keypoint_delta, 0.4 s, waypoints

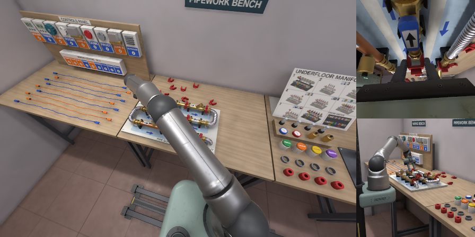R -101 614 523, 62 76 -18, 28 0 96, 39. Base. Camera 708, 0 81 59, 100 0 0

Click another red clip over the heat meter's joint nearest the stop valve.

R500529500503500510498500491 B500500500
